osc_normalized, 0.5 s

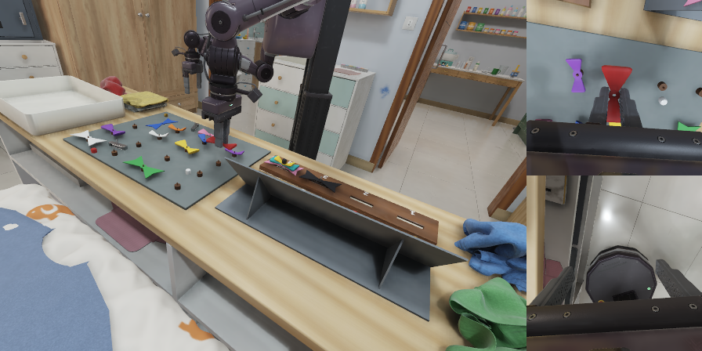R 441 -110 835, 0 0 -100, -26 -96 0, 110. L 244 494 858, 0 0 -100, 49 87 0, 14. Base. Camera 184 1130 1157, -9 -84 -53, -99 3 12

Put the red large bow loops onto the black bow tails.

[0.000, 0.000, 0.000, 0.000, 0.000, 0.000, -1.00, -0.727, 0.207, 0.001, 0.000, -0.003, -0.094, 0.85, 0.000, 0.000, 0.000]
